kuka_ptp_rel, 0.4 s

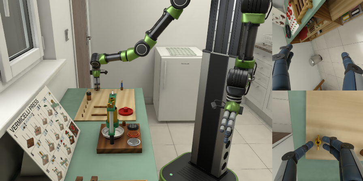R joints 53 30 49 -37 -68 -103, 383 -713 37, 2 4 -100, 49 87 5, 24, tips 0 -20 146, 12 21 147, -12 21 146. L joints 20 -10 120 0 -104 0, 473 363 168, 67 24 -70, -66 -23 -71, 126, tips 0 75 145, 12 -74 147, -12 -74 147. Torso joints 728. Base. Camera 1292 731 683, -62 -69 -37, -74 67 1

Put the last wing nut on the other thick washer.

R: PTP_REL {A1 -0.05, A2 0.34, A3 -1.25, A4 -0.25, A5 0.69, A6 0.65}
R: GRIP(7.3)
R: SET_thumb({thumb_x 0.0, thumb_y 7.2, thumb_z 0.0})
R: SET_index({index_x 0.0, index_y -5.7, index_z 0.0})
R: SET_middle({middle_x 0.0, middle_y -5.7, middle_z 0.0})
